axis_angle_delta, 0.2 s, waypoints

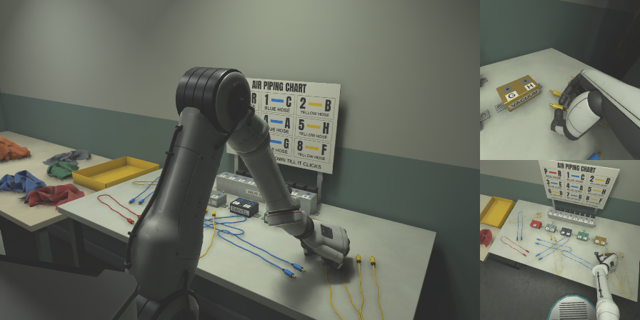R 628 -272 -2, 50 7 -87, 15 -99 1, 3, tips 25 48 154, 26 84 157, 9 61 105, -14 57 94, -31 56 85. Base. Camera -350 -231 596, 93 21 -30, 23 -97 1

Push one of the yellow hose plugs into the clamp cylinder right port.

position: 0.0 0.1 -0.3; rotation: 0.76 0.51 0.40 0.2; gripper: 0.0; thumb: -0.1 0.1 0.0; index: 0.0 -0.5 0.0; middle: 0.0 0.0 -0.1; ring: 0.0 0.0 0.0; little: 0.1 0.0 0.0
base: 0.0 0.0 0.0
